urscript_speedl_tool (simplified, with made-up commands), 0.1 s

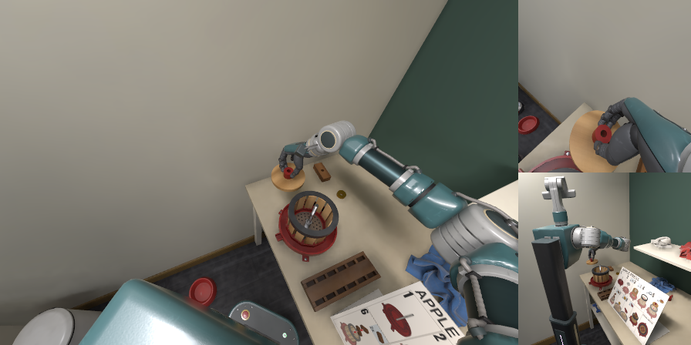R 100 547 418, -12 97 -20, -57 9 81, 24, tips 15 26 124, 23 65 125, 5 67 125, -10 41 56, -22 42 51. Base. Camera 762, 0 80 60, 100 0 0

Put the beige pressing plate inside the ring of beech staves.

speedl(in_tool([0.037, -0.167, -0.094, 0.03, -0.08, -0.46]), a=5)
rq_move(230)
set_thumb([0.000, 0.000, 0.000])
set_index([0.000, 0.000, 0.000])
set_middle([0.000, 0.000, 0.000])
set_ring([0.000, 0.000, 0.000])
set_little([0.000, 0.000, 0.000])
set_base([0.000, 0.000, 0.00])
